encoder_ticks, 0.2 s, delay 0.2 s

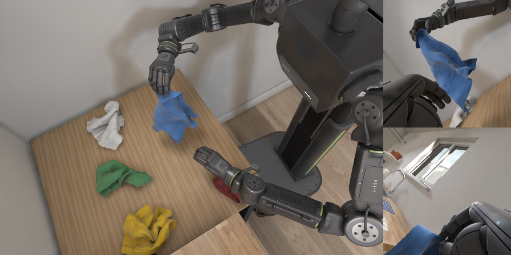R joints 32 50 -20 120 91 -41 -21, 509 -124 1172, 39 59 -71, 39 59 71, 0, tips 14 37 102, 19 49 106, 5 48 105, -11 43 103, -24 44 92. L joints 18 44 -47 110 109 -18 -68, 455 32 951, 32 -63 -71, -32 63 -71, 50, tips 13 -8 105, 18 -71 105, 4 -71 105, -11 -71 102, -23 -73 92. Torso joints 791. Base. Camera 567 368 1802, -11 -48 -87, -92 38 -9
2408,2622,1823,3408,3085,1579,1807,0,14,37,102,19,49,106,5,48,105,-11,43,103,-24,44,92,2258,2549,1518,3297,3293,1841,1277,50,13,-8,105,18,-71,105,4,-71,105,-11,-71,102,-23,-73,92,791,0,0,2048

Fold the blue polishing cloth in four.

2408,2622,1823,3408,3085,1579,1807,0,18,66,84,17,28,96,4,39,100,-11,43,102,-23,44,92,2257,2549,1519,3297,3294,1840,1276,50,13,-8,105,17,-70,105,4,-70,105,-11,-71,102,-23,-72,92,791,0,0,2048
